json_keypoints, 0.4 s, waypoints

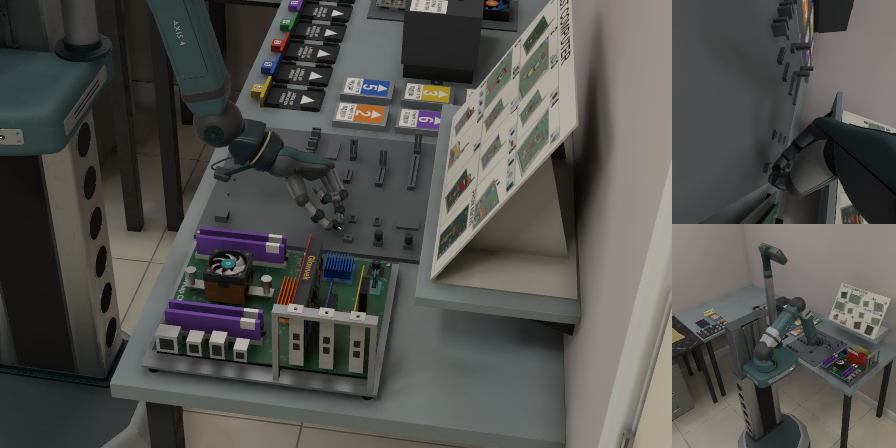R 45 598 33, 50 55 -67, -74 67 0, 1, tips 15 35 124, 16 59 125, 6 44 69. Base. Camera 1377 802 1040, -79 -12 -60, -16 99 2
{"arm": {"points": [-14.3, 532.0, 112.9, 53.0, 591.3, 32.5, 37.2, 605.4, 32.5], "thumb": [15.1, 35.1, 124.0], "index": [15.9, 58.7, 125.5], "middle": [6.4, 43.8, 68.7]}, "base": [0.0, 0.0, 0.000]}

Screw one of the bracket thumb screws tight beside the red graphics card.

{"arm": {"points": [-15.1, 530.4, 134.9, 51.6, 590.1, 54.4, 36.7, 603.4, 54.4], "thumb": [15.8, 39.9, 122.6], "index": [16.6, 54.0, 124.1], "middle": [6.3, 43.7, 69.1]}}
